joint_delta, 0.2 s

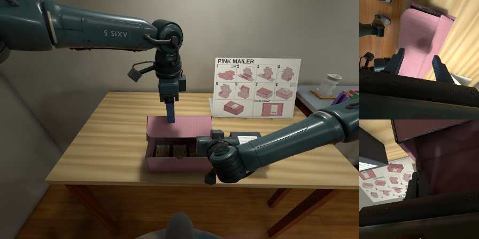R joints 94 30 -121 126 -164 84 117, 488 -105 139, 86 -1 -51, 2 100 1, 2. L joints 116 12 -113 80 -61 78 -28, 495 26 242, 0 -2 -100, 100 5 -1, 60. Torso joints 396. Base. Head 0 40. Camera 114 0 534, 76 0 -64, 0 -100 0

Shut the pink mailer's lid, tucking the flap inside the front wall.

R499499501498504499500498 L485461508447507532453500 B500500500 E500500
